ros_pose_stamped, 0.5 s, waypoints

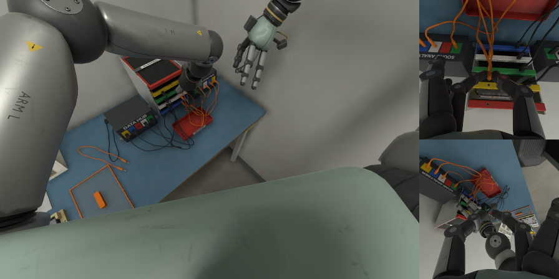R 559 -197 328, 1 47 -88, -100 2 -1, 9, tips 0 -14 145, 23 102 129, 0 13 146, -23 103 129. L 660 0 169, 49 28 -82, -49 87 0, 3, tips 0 12 144, 23 -82 144, 0 -8 146, -23 -79 145. Base. Camera 120 -15 659, 47 -9 -88, -19 -98 0
right_pose: {position: {x: 0.5594, y: -0.1972, z: 0.3282}, orientation: {x: -0.680, y: 0.692, z: 0.167, w: 0.175}}
right_gripper: {position: 0.0090}
right_thumb: {thumb_x: 0.0000, thumb_y: -0.0141, thumb_z: 0.1451}
right_index: {index_x: 0.0230, index_y: 0.1025, index_z: 0.1292}
right_middle: {middle_x: 0.0000, middle_y: 0.0125, middle_z: 0.1464}
right_ring: {ring_x: -0.0230, ring_y: 0.1027, ring_z: 0.1291}
left_pose: {position: {x: 0.6604, y: -0.0004, z: 0.1692}, orientation: {x: -0.243, y: 0.923, z: 0.076, w: 0.287}}
left_gripper: {position: 0.0030}
left_thumb: {thumb_x: 0.0000, thumb_y: 0.0123, thumb_z: 0.1444}
left_index: {index_x: 0.0230, index_y: -0.0819, index_z: 0.1439}
left_middle: {middle_x: 0.0000, middle_y: -0.0084, middle_z: 0.1460}
left_ring: {ring_x: -0.0230, ring_y: -0.0793, ring_z: 0.1449}
base: {forward: 0.0000, left: 0.0000, turn_left: 0.000}

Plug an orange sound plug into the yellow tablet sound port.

right_pose: {position: {x: 0.5594, y: -0.1974, z: 0.3281}, orientation: {x: -0.680, y: 0.692, z: 0.167, w: 0.175}}
right_gripper: {position: 0.0091}
right_thumb: {thumb_x: 0.0000, thumb_y: -0.0137, thumb_z: 0.1447}
right_index: {index_x: 0.0230, index_y: 0.1029, index_z: 0.1295}
right_middle: {middle_x: 0.0000, middle_y: 0.0124, middle_z: 0.1464}
right_ring: {ring_x: -0.0230, ring_y: 0.1029, ring_z: 0.1294}
left_pose: {position: {x: 0.6679, y: 0.0039, z: 0.1774}, orientation: {x: -0.244, y: 0.921, z: 0.074, w: 0.294}}
left_gripper: {position: 0.0000}
left_thumb: {thumb_x: 0.0000, thumb_y: -0.0016, thumb_z: 0.1380}
left_index: {index_x: 0.0230, index_y: -0.0816, index_z: 0.1441}
left_middle: {middle_x: 0.0000, middle_y: 0.0127, middle_z: 0.1348}
left_ring: {ring_x: -0.0230, ring_y: -0.0800, ring_z: 0.1445}
base: {forward: 0.0002, left: 0.0002, turn_left: 0.001}
